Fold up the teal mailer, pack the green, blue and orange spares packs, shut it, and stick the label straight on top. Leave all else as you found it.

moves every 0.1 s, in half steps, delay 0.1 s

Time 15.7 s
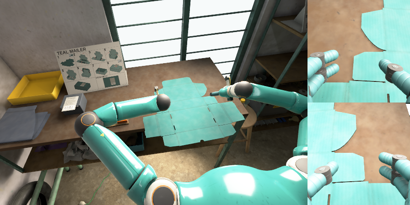C547 R578668419487573567598501517061t500460646i512537647m488539647e656641358 L491667404488573568598499518060t500539645i512462646m488462647e435610326

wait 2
R501500502
L497502500
R500500500499500498500
hold
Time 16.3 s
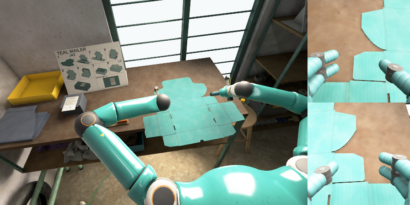C547 R579668419488573568598501517061t500460646i512537647m488539647e656641358 L490667404488573568598499519060t500539645i512462646m488462647e435610326

hold
hold
B496500500
B484500501
B471499502
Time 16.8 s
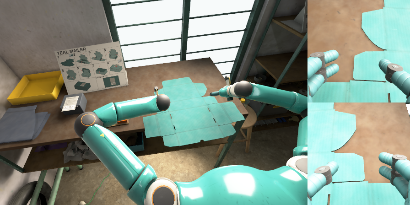C547 R578668419488573567598500517061t500460646i512537647m488539647e656641358 L490667403488573568598499518060t500539645i512462646m488462647e434610326

B465498502
B470498501
B485499500
L499506508
